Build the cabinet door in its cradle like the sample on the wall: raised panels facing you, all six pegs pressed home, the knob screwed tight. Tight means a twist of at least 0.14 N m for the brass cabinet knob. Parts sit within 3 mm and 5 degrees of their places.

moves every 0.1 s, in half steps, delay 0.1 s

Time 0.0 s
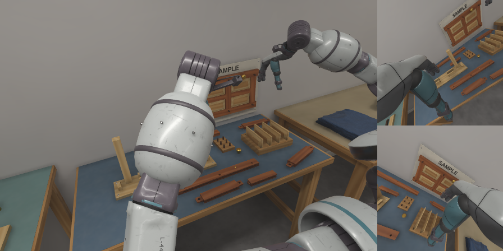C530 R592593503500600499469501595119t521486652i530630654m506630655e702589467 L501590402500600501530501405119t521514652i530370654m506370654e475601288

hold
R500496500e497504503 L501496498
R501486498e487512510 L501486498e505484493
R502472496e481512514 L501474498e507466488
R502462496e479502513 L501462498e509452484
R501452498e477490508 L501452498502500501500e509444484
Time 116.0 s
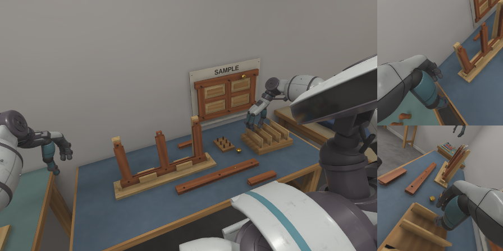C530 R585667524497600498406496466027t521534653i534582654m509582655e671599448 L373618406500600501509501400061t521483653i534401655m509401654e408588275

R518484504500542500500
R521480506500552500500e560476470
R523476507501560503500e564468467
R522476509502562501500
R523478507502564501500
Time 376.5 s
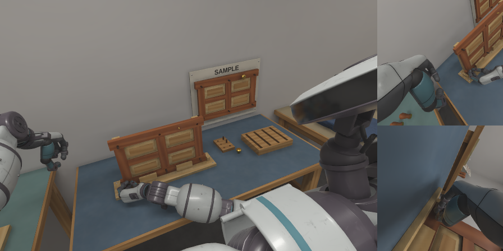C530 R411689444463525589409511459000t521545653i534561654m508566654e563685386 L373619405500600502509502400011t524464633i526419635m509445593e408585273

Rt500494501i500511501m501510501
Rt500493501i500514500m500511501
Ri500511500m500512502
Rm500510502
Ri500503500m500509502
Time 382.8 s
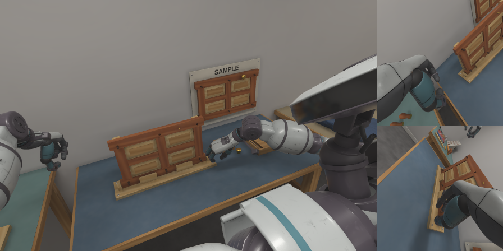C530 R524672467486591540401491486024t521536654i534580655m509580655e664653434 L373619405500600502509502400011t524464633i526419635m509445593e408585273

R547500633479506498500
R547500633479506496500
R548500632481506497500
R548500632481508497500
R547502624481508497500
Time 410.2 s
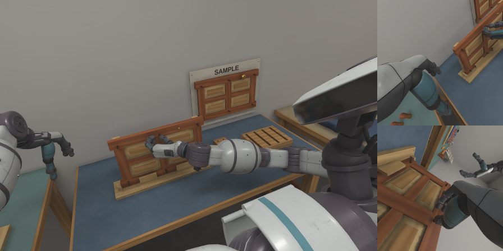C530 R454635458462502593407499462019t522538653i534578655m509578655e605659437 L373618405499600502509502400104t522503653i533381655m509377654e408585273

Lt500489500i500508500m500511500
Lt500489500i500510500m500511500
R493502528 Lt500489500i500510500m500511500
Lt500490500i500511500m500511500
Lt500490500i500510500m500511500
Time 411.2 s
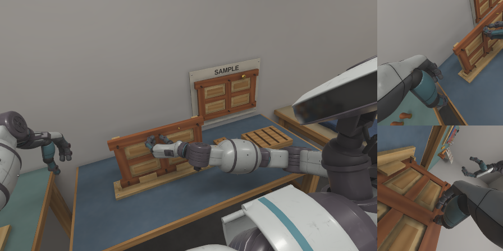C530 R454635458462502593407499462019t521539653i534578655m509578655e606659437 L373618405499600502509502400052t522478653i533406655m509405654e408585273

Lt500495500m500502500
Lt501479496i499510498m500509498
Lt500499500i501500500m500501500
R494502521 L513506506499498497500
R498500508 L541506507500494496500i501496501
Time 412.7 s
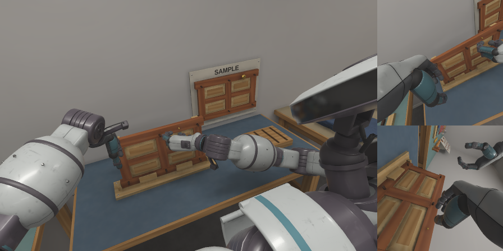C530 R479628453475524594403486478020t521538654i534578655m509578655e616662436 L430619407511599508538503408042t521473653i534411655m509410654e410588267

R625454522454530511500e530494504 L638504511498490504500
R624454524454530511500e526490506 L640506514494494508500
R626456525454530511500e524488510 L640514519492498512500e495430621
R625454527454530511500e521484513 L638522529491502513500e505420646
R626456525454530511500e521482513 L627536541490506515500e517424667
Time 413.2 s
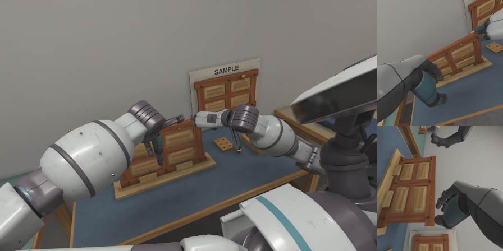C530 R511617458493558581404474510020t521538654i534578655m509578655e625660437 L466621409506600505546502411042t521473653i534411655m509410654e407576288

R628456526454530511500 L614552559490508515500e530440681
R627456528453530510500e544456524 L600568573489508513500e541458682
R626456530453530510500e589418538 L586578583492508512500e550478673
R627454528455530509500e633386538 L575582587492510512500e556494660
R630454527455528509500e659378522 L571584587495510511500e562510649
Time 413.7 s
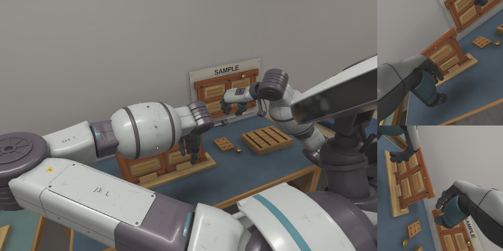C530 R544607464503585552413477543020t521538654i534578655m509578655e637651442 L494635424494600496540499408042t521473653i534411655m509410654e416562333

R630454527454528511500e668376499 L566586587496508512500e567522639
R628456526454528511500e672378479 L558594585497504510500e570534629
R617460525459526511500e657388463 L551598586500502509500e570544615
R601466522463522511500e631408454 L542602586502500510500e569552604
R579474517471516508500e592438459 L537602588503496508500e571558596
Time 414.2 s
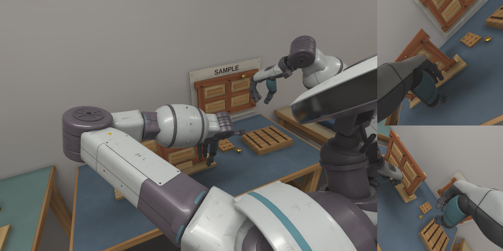C530 R576597469505599515428493569020t521538654i534578655m509578655e678620441 L510659446484598492535498406042t521473653i534411655m509410654e433568369

R556482513481512506500e552468472 L534600589505492507500e572564588
R533490510489508504500e525490486 L543588593507488504500e579566584
R513494506495504502500 L557566600509482500500e589560581
R502498501 L573534604510476494500e597550575
L586504601510470489500e600538568
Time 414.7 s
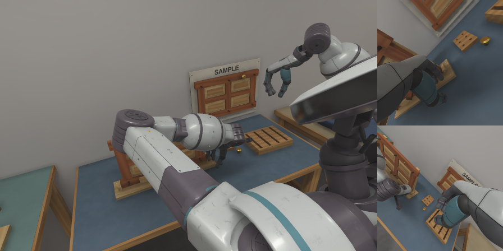C530 R588593471501600499436501577020t521538654i534578655m509578655e691611435 L522682470480598492544502410042t521473653i534411655m509410654e454583393

L590482597512468486500e598528558
L592470593512466486500e601526553
L591466590510468485500e604524547
R500502500 L589470585510470485500e603522540
L576482576509472487500e592536530
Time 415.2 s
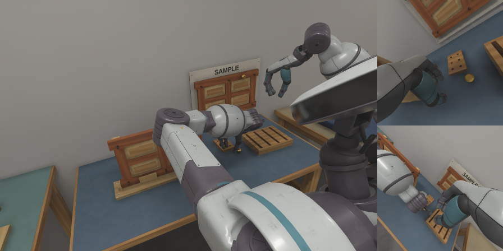C530 R589593471501600499436502577020t521538654i534578655m509578655e691612436 L546680495493600495567501426042t521473653i534411655m509410654e481592409

L558510558508478488500e572566521
L533536537506486492500e543582508
L513542520e519576498
L499532506503498499500e504554496
L495516502
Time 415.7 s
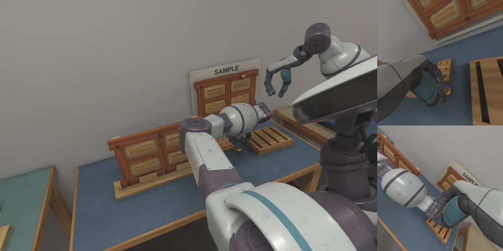C530 R589593471501600499436501577020t521538654i534578655m509578655e691611435 L561683508502600499578498438042t521473653i534411655m509410654e498607414

hold
hold
hold
hold
hold
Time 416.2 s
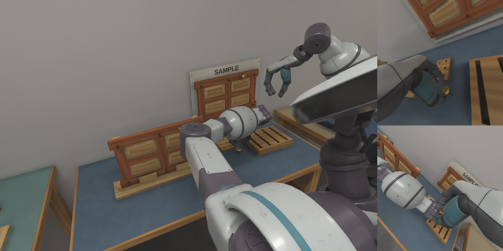C530 R589593471501600499436501577020t521538654i534578655m509578655e691611435 L560685508502600500579499438042t521473653i534411655m509410654e498610413

hold
hold
L498516499e498526495
L498532499e498546490
L496540498e502548492
L499534502e504540493
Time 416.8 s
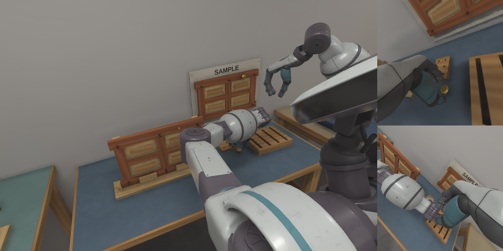C530 R589593471501600499436501577020t521538654i534578655m509578655e691611435 L560689508502600500579499438042t521473653i534411655m509410654e498614413

L500530500e504538493
L501526498e504536493
L500514500
hold
hold
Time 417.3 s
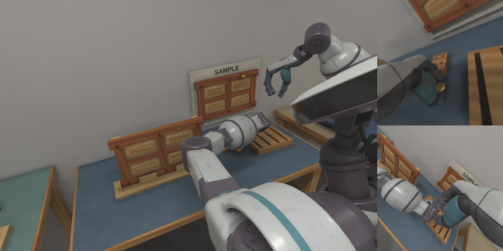C530 R589593471501600499436501577020t521538654i534578655m509578655e691611435 L560695508502600500579499438042t521473653i534411655m509410654e499623411

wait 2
Lt500496500i500504500m500503500
Lt500495500i500505500m500504500
Lt500495500i500505500m500504500
Lt500496500i500505500m500504500
Lt500496500i500505500m500504500
Lt500496500i500505500m500504500
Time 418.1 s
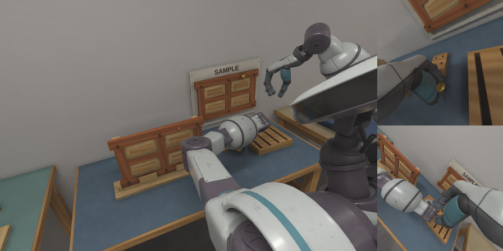C530 R589593471501600499436501577020t521538654i534578655m509578655e691611435 L560695508502600500579499438032t522468653i534417655m509415654e499623411

Lt500496500i500506500m500504500
Lt500501500i499500500m500504500
Lm500504501
Lm500504500
Lt500495499i500504499m500500499
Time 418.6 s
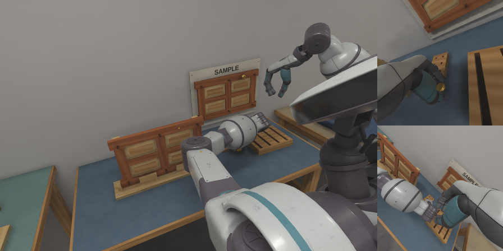C530 R589593471501600499436501577020t521538654i534578655m509578655e691611435 L560695508502600500579499438026t521467653i534419655m509421655e499623411

Lt500490498i500506499m500501499
Lt500490498m500501499
Lt501490498i499506499m500503499
L500486500i499506498m500504498
L500462500
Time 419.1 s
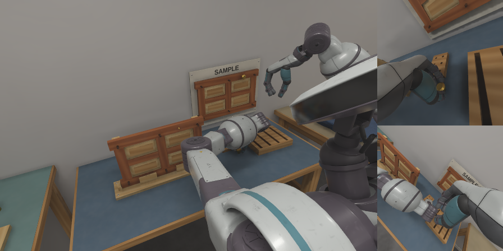C530 R589593471501600499436501577020t521538654i534578655m509578655e691611435 L560695508502600500579499438024t521465653i534421655m509421654e499623411

L494442495505498498500t502490497
L481440484513492496500t502490498m500503499
L462450470524484492500t502489498i499507499m500504499e427492481
L443456458535476488500t502488497i499508498e404502468
L430460447543470486500t502486497m500505498e394514456
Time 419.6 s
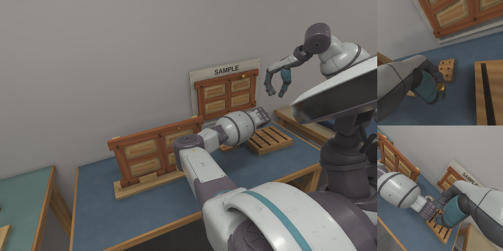C530 R589593471501600499436501577020t521538654i534578655m509578655e691611435 L556683506504599510582502443023t521465653i534421655m509421654e489620409

L424458442546468485500e396522448
L420456440548466484500e404522445
L420454440548466484500e414526444
L421452443548466484500e423526444
L420450444548466484500e432526444
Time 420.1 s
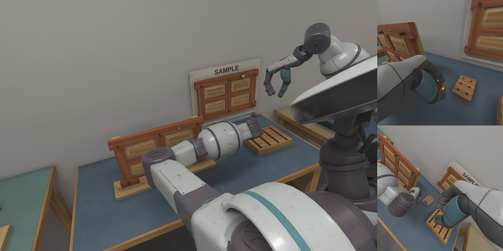C530 R588593471501600499436501577020t521538654i534578655m509578655e691611435 L537670493508586551595508471023t521464653i534421655m509421654e463624396

L418448445550466485500e438524444
L419448444550466485500e450546439
L420450444548466484500e467582432
L421450447548464484500e483608427
L420450449550464485500e497616425
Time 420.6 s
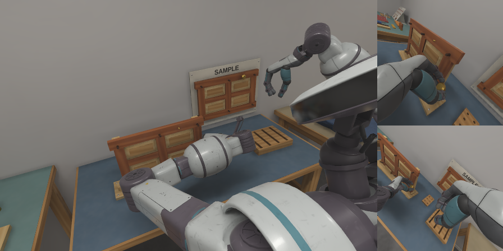C530 R589593471501600499436501577020t521538654i534578655m509578655e691611435 L516655480499555583600499502023t521464653i534421655m509421654e448636380

L422450450551464483500e510612427
L422450450550464485500e520608429
L424452451550466485500e533606434
L430458461547468488500e543596445
L440464472538472490500e550582458
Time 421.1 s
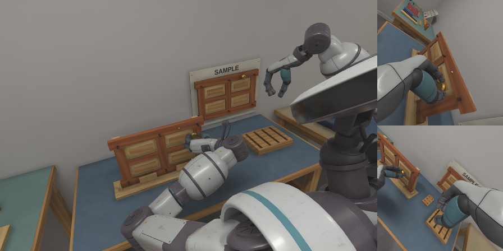C530 R589593471501600499436501577020t521538654i534578655m509578655e691611435 L495639467477519596594478527023t521464653i534421655m509421654e451663361

L455474491528480494500e551564474
L470488512517488497500e548548488
L481498520507494499500e537530498
L491500513503496499500
hold
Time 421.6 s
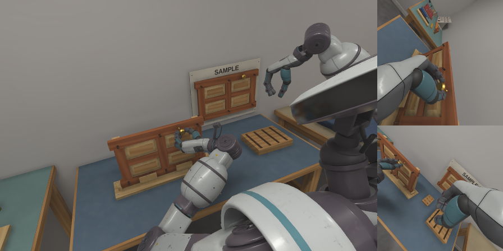C530 R589593471501600499436501577020t521538654i534578655m509578655e691611435 L483633465464501593587466534022t521464653i534421655m509421654e461678355

hold
hold
Lt503487496i498509497
hold
hold
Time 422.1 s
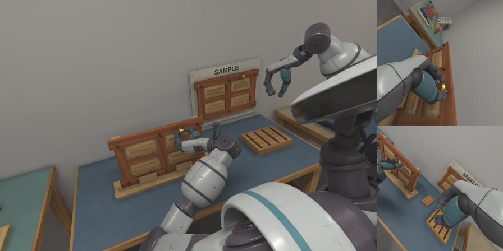C530 R589593471501600499436501577020t521538654i534578655m509578655e691611435 L483633466463500593587465535022t521464653i534421655m509422654e462678355

hold
L498500508504498502500e509508500
L497502514507498504500e519514498
L496504516505498503500e523518498
L496502512e523516498
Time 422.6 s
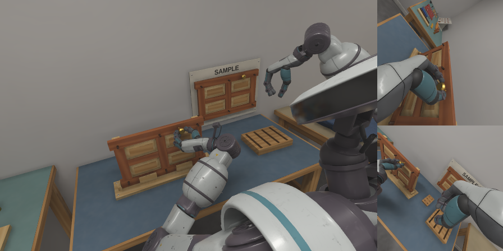C530 R589593471501600499436501577020t521538654i534578655m509578655e691611435 L482633468462497592587466535023t522464653i534421655m509422654e464680355

L496500509e522516500
L496500509e521514499
L496500507
hold
hold
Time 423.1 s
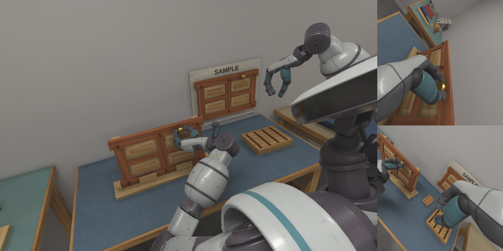C530 R589593471501600499436501577020t521538654i534578655m509578655e691611435 L481633470461497592587466535022t522464653i534421655m509422653e469683355

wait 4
L501500503492500521500e504508488
L501502503481500546500e506520474
L499502502471500575500e496526453
L499502502463500596500
L497500501458500606500
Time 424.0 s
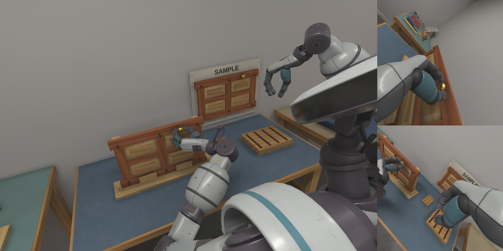C530 R589593471501600499436501577020t521538654i534578655m509578655e691611435 L481633470462497593593496537022t522464653i534421655m509422653e470687350

L496500500456500610500e377434447
L496502500456502610500
L497500501456502610500e376408444
L497498501457502608500
L497498501457502608500e388388442
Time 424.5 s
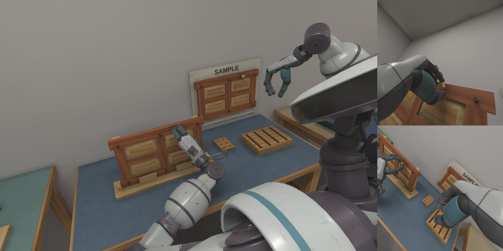C530 R588593471501600499436501577020t521538654i534578655m509578655e691611435 L481633470465498594550584520022t523464653i533421655m509422653e443671337

L497498501456502610500
L497498501454502609500e409376441
L497498501454502609500
L497498501453502606500e432376453
L497498501460502594500t500487497m500503499
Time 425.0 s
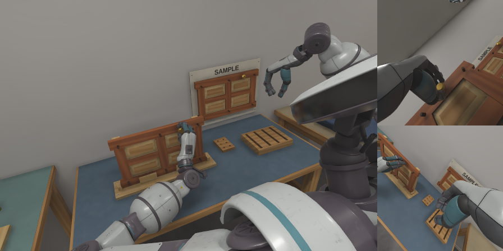C530 R588593471501600499436501577020t521538654i534578655m509578655e691611435 L481634469465501594458589483022t523465653i533421654m509422653e419643323

L499498502463504582500e462400478
L499498502467504575500
L499498502470502568500
L499498502474500561500e485418508
L499498502473500558500e487418512
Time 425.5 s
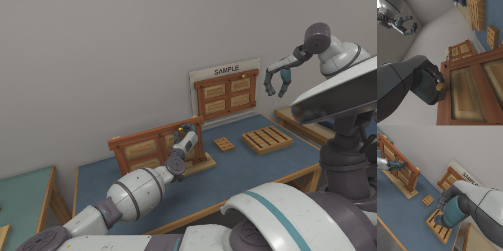C530 R589593471501600499436501577020t521538654i534578655m509578655e691611435 L482633469465503593411531465022t522465653i533421654m509422653e410619318

L499498502473500558500e492410521
L501498503473500558500e496404530
L501498503473500558500e502400537
L501498503472498560500e506408541
L501500503471498566500e514412552
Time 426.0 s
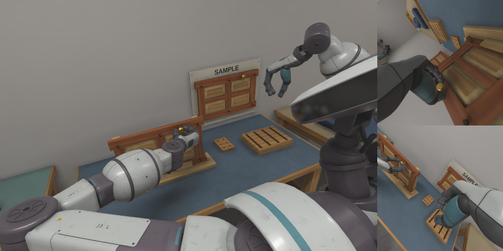C530 R588593471501600499436501577020t521538654i534578655m509578655e691611435 L482633469464503593409476465022t522465653i534421654m509422653e409598324

L502500501469498572500e520422559
L502500501466498577500e528420570
L504500502460498589500
L504500502456498601500
L504502502455496607500
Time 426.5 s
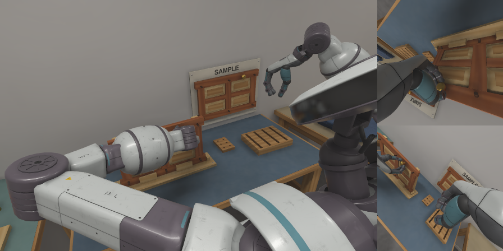C530 R588593471501600499436501577020t521538654i534578655m509578655e691611435 L482633469462502592446418480022t522465653i534421654m509422653e415577340

L504502502456496606500e611386632
L502500501462496589500
L500500500472496564500e577454579
L500500500485496535500t499487497
hold
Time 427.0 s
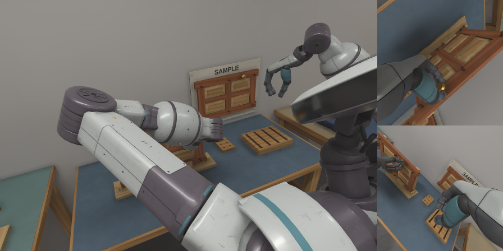C530 R589593471501600499436501577020t521538654i534578655m509578655e691611435 L483634470461501592524403511023t522465653i534421654m509422653e436553367

L498500499
hold
hold
Lt500493499i499505499m500502500
Lt501500500i500501500m500501500
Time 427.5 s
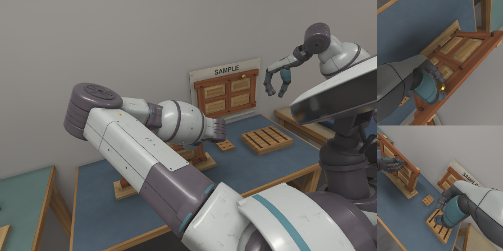C530 R588593471501600499436501577020t521538654i534578655m509578655e691611435 L482634470460501592529405513023t521465653i534421654m509422654e438553369

Lt500501500i500499500m500499500
hold
Lt499500500i500499500m500499500
Lt500501500i500499500m500498500
Lt500504500i500496500m500495500
Li500495500
Lt500502500
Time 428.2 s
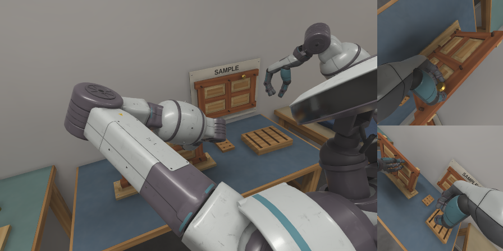C530 R589593471501600499436501577020t521538654i534578655m509578655e691612435 L482634470460501592529405513031t522469653i534417655m509417654e438553369

Lm500498500
hold
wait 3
L498500499508504479500
L497498496519506454500
L494500495530506426500
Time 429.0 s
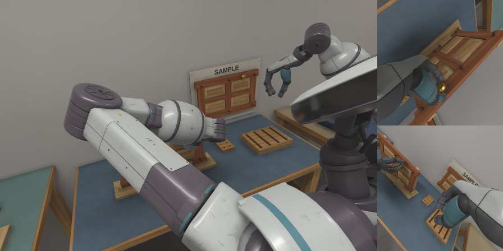C530 R589593471501600499436501577020t521538654i534578655m509578655e691611435 L483634470461501592525404511035t521470653i534414655m509414654e436554367

L494500495540504406500
L495500497543502396500m500499501
Re500502500 L496500498543504396500e423624376
L498500499539504410500e446608394
L499502497533504425500
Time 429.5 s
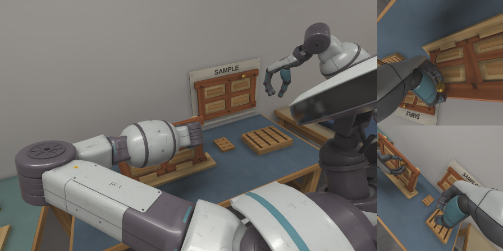C530 R588593471501600499436501577020t521538654i534578655m509578655e691612435 L482633469462501592449417480036t521470653i534414655m509414655e414579340

L500500500530504432500e476586432
L498504499529504434500e484578443
L497500501530504437500e489576450
L500502500529502438500e495588457
L500500500526502439500e501594462
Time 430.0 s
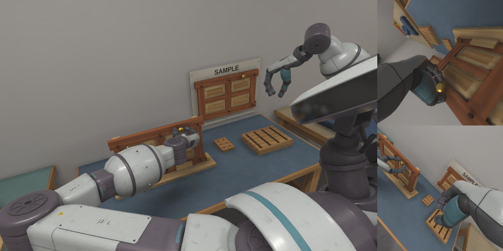C530 R589593471501600499436501577020t521538654i534578655m509578655e691612435 L482633469463501593411470465036t521470653i534414655m509413655e409600324

L501502498525502441500e506592470
L498502499526502444500e510584476
L500502500525500445500e515586483
L501502498526500444500
L501502498529500438500e529602492
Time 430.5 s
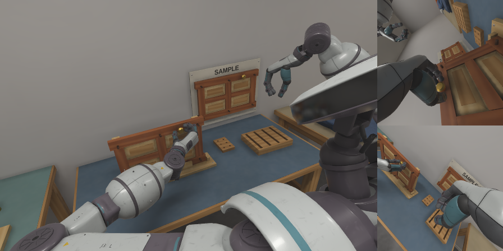C530 R589593471501600499436501577020t521538654i534578655m509578655e691612435 L482633469463502593410524464036t522470653i534414655m509413655e410621318

L500504500531500433500
L502502501532500427500e539598511
L502502501538500411500
L504500502544500399500e569618537
L503504499547498394500
